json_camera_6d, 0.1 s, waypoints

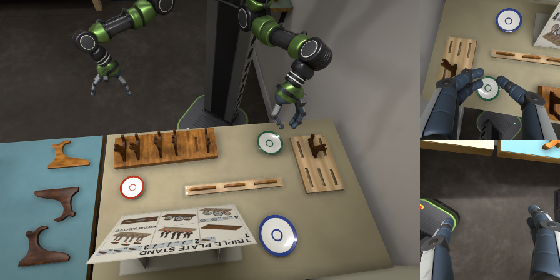R -442 -216 1014, -21 68 71, -95 3 -32, 126, tips 0 -75 146, 12 74 147, -12 74 147. L 269 -55 787, 13 82 56, -98 18 -3, 22, tips 0 20 145, 12 -19 146, -12 -19 147. Base. Camera 1759, 4 -46 -89
{"right": {"position": [-0.442, -0.216, 1.014], "rotation": [0.238, 0.736, -0.633, -0.948, 0.033, -0.318], "gripper": 0.126, "thumb": [0.000, -0.075, 0.146], "index": [0.012, 0.074, 0.147], "middle": [-0.012, 0.074, 0.147]}, "left": {"position": [0.269, -0.055, 0.787], "rotation": [0.127, 0.547, -0.828, -0.983, 0.179, -0.032], "gripper": 0.022, "thumb": [0.000, 0.020, 0.145], "index": [0.012, -0.019, 0.146], "middle": [-0.012, -0.019, 0.147]}, "base": [0.000, 0.000, 0.000]}

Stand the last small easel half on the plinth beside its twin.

{"right": {"position": [-0.442, -0.216, 1.014], "rotation": [0.238, 0.736, -0.634, -0.947, 0.032, -0.319], "gripper": 0.126, "thumb": [0.000, -0.075, 0.146], "index": [0.012, 0.074, 0.147], "middle": [-0.012, 0.074, 0.147]}, "left": {"position": [0.374, -0.046, 0.786], "rotation": [0.143, 0.566, -0.812, -0.979, 0.202, -0.032], "gripper": 0.022, "thumb": [0.000, 0.020, 0.145], "index": [0.012, -0.019, 0.146], "middle": [-0.012, -0.017, 0.146]}, "base": [0.000, 0.000, 0.000]}
